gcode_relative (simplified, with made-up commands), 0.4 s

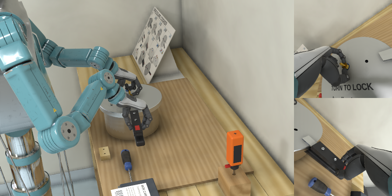R 401 -160 157, 0 0 -100, 98 -18 0, 27, tips 15 24 125, 21 66 125, 4 66 125. L 447 85 147, 1 0 -100, -97 -23 -1, 5, tips 17 -31 107, 27 -59 109, 7 -44 69. Base. Camera 34 -1503 994, 26 85 -46, 94 -33 -7

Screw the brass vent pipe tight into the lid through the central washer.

T1 G91 G1 X0.0 Y0.0 Z0.0 A0.0 B0.0 C0.0 S11.8
T2 G91 G1 X1.1 Y-0.7 Z0.1 A-0.1 B0.2 C-9.8 S0.0
T2 M100 (thumb) 1.4 -1.0 -0.4
T2 M100 (middle) 0.0 0.0 -3.4
